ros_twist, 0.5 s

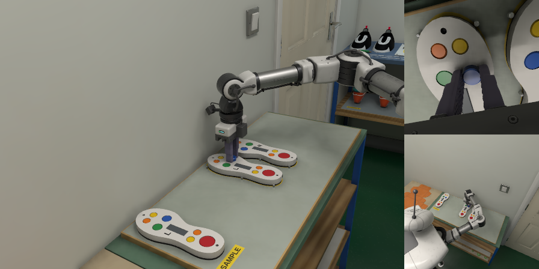R 726 252 52, 0 0 -100, 42 -91 0, 22. Base. Camera -97 833 623, 78 -45 -44, -53 -85 -5

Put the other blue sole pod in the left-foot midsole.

twist: {linear: {x: 0.000, y: 0.000, z: 0.004}, angular: {x: 0.00, y: 0.00, z: 0.00}}
gripper: {position: 0.037}
cmd_vel: {linear: {x: 0.000, y: 0.000}, angular: {z: 0.000}}
